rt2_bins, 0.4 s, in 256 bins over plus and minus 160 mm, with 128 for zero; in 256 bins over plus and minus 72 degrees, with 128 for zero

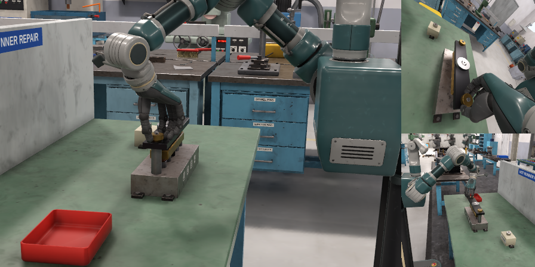R 462 8 140, 0 1 -100, -47 -88 0, 24, tips 15 28 124, 21 67 125, 4 67 125, -12 65 122, -28 67 109. Base. Camera 171 1202 450, 15 -96 -24, -99 -16 2

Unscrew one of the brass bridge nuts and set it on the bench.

0 128 128 128 128 128 140 233 129 134 125 128 124 127 128 126 127 128 127 128 128 127 128 128 128 128
